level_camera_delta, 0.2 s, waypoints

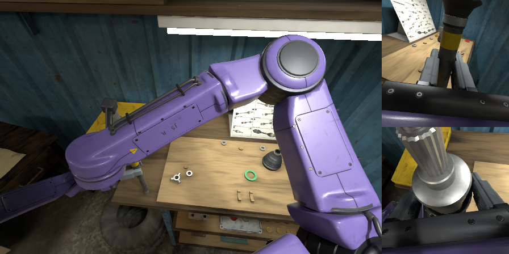R -190 358 322, -19 60 78, 97 -1 25, 82. L -185 522 320, 97 -1 25, 25 0 -97, 25. Base. Head -23 45. Camera 713, 0 71 71, 100 0 0

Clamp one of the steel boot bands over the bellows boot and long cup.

R501507500500500500490 L499500500500500500490 B500500500 E500500
